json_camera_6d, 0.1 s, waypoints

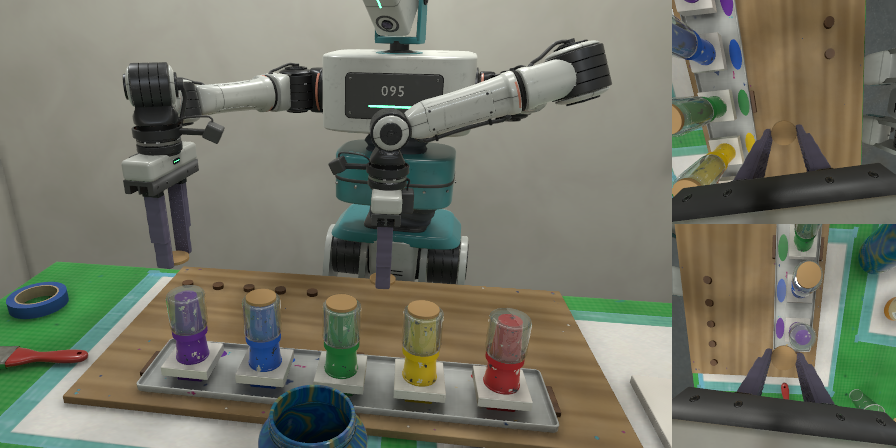R -257 46 813, 0 93 38, -24 37 -90, 45. L 84 90 911, -1 93 37, 10 -37 92, 45. Base. Camera 562, 0 -93 -37
{"right": {"position": [-0.257, 0.046, 0.813], "rotation": [0.971, 0.087, -0.223, -0.239, 0.369, -0.898], "gripper": 0.045}, "left": {"position": [0.084, 0.090, 0.911], "rotation": [-0.995, -0.041, 0.086, 0.095, -0.370, 0.924], "gripper": 0.045}, "base": [0.000, 0.000, 0.000]}

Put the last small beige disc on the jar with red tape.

{"right": {"position": [-0.246, 0.055, 0.796], "rotation": [0.970, 0.090, -0.225, -0.242, 0.359, -0.902], "gripper": 0.041}, "left": {"position": [0.108, 0.090, 0.882], "rotation": [-0.993, -0.042, 0.114, 0.121, -0.368, 0.922], "gripper": 0.041}, "base": [0.000, 0.000, 0.000]}
